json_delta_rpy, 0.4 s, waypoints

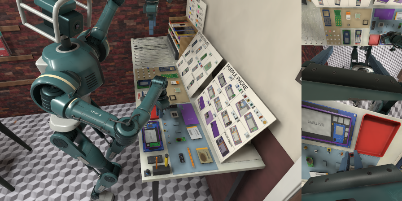R 442 -25 45, 0 0 -100, -61 79 0, 13. L 381 263 401, 0 0 -100, 0 -100 0, 110. Base. Camera 488 -760 776, -9 75 -65, 99 11 -2

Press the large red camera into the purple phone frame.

{"right": {"position": {"x": -30.9, "y": -22.1, "z": 0.0}, "rotation": {"roll": -0.1, "pitch": -0.1, "yaw": 52.7}, "grip": 0.10}, "left": {"position": {"x": 0.0, "y": 0.0, "z": -0.2}}, "base": {"forward": -0.2, "left": 0.0, "turn_left": 0.0}}
